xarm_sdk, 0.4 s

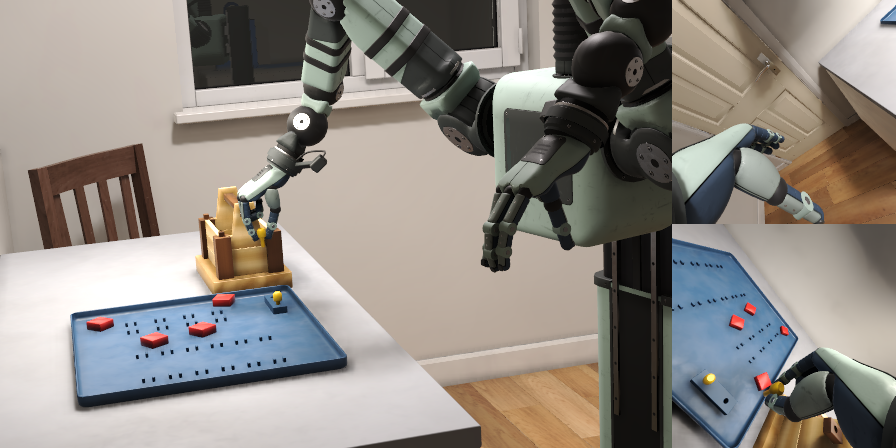R 345 -475 126, 1 0 -100, 96 -28 1, 4, tips 13 27 104, 14 49 105, 5 38 53, -8 35 48. L 437 352 266, 0 0 -100, -100 0 0, 81, tips 13 10 103, 18 -89 104, 3 -89 105, -11 -90 102. Base. Camera 1144 1218 554, -48 -85 -22, -86 50 -7
right.set_servo_cartesian([344.8, -474.6, 125.7, 179.7, 0.0, 73.8])
right.set_gripper_position(38)
right.move_thumb(12.6, 26.9, 104.3)
right.move_index(13.9, 48.5, 105.4)
right.move_middle(5.3, 37.6, 53.2)
right.move_ring(-8.3, 34.8, 47.7)
left.set_servo_cartesian([436.8, 352.4, 265.9, 179.9, 0.0, -90.0])
left.set_gripper_position(850)
left.move_thumb(12.6, 10.3, 103.3)
left.move_index(17.7, -89.0, 104.3)
left.move_middle(3.4, -89.5, 105.3)
left.move_ring(-10.5, -90.1, 102.1)
base.move(0.0, 0.0, 0.0)

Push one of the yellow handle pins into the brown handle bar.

right.set_servo_cartesian([349.9, -546.3, 200.6, 179.8, 0.0, 74.3])
right.set_gripper_position(0)
right.move_thumb(14.5, 38.4, 100.4)
right.move_index(15.4, 37.8, 101.6)
right.move_middle(5.3, 37.7, 53.0)
right.move_ring(-8.3, 35.8, 46.7)
left.set_servo_cartesian([436.9, 352.1, 266.0, 179.9, 0.0, -90.0])
